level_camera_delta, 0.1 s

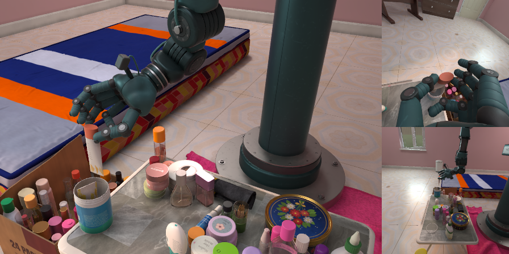R -193 354 590, -73 46 -51, -66 -28 69, 28, tips 0 -24 144, 35 33 147, 12 26 146, -12 19 148, -35 -22 98. Camera 832, 0 51 86, 100 0 0

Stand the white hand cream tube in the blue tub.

R497502501500498498485t500503499i500500500m500501500r500494499l500500500
